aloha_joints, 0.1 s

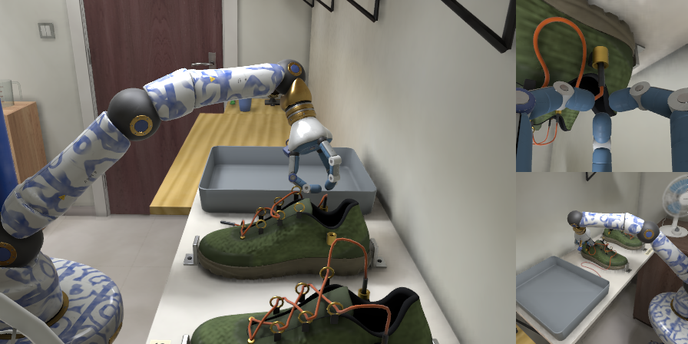R joints -22 42 20 48 -51 90 27, 646 172 1210, 39 -47 -79, 92 23 31, 16, tips 0 -16 133, 14 8 133, -14 8 133. Torso joints 572. Base. Camera 642 -643 1567, -15 92 -37, 99 17 1
[-0.383, 0.725, 0.352, 0.836, -0.887, 1.576, 0.474, 0.11, 0.000, -0.016, 0.133, 0.014, 0.008, 0.133, -0.014, 0.008, 0.133, 0.572, 0.000, 0.000, 0.000]

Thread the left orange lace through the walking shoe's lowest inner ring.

[-0.406, 0.734, 0.348, 0.774, -0.890, 1.622, 0.447, 0.12, 0.000, -0.016, 0.133, 0.014, 0.008, 0.133, -0.014, 0.008, 0.133, 0.572, 0.000, 0.000, 0.000]
